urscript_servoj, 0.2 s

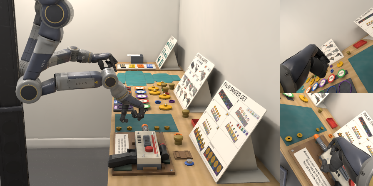R joints 16 -19 -14 110 7 -55 -18, 375 -162 87, 1 1 -100, 98 20 1, 28, tips 16 18 108, 16 78 111, 6 43 74, -10 41 66, -22 39 59. L joints 21 -21 20 112 80 -56 -78, 408 277 220, 62 -16 -76, -74 20 -65, 0, tips 21 -44 80, 17 -48 124, 6 -44 74, -10 -40 66, -22 -39 59. Torso joints 797. Base. Camera -38 -1517 614, 30 91 -27, 95 -31 1
servoj([0.2822, -0.3367, -0.2384, 1.9161, 0.1162, -0.9608, -0.3164]) # right
rq_move(182) # right
set_thumb([0.016, 0.018, 0.108]) # right
set_index([0.016, 0.078, 0.111]) # right
set_middle([0.006, 0.043, 0.074]) # right
set_ring([-0.010, 0.041, 0.066]) # right
set_little([-0.022, 0.039, 0.059]) # right
servoj([0.3613, -0.3627, 0.3547, 1.9607, 1.3913, -0.9805, -1.3633]) # left
rq_move(255) # left
set_thumb([0.021, -0.044, 0.080]) # left
set_index([0.017, -0.048, 0.124]) # left
set_middle([0.006, -0.044, 0.074]) # left
set_ring([-0.010, -0.040, 0.066]) # left
set_little([-0.022, -0.039, 0.059]) # left
set_torso([0.797])
set_base([0.000, 0.000, 0.0000])

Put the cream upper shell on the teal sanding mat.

servoj([0.3605, -0.3221, -0.1664, 1.9074, 0.0887, -0.9421, -0.2299]) # right
rq_move(196) # right
set_thumb([0.016, 0.022, 0.106]) # right
set_index([0.016, 0.075, 0.108]) # right
set_ring([-0.010, 0.040, 0.066]) # right
set_little([-0.021, 0.039, 0.059]) # right
set_thumb([0.021, -0.044, 0.081]) # left
set_index([0.017, -0.048, 0.125]) # left
set_middle([0.006, -0.044, 0.075]) # left
set_little([-0.022, -0.039, 0.060]) # left
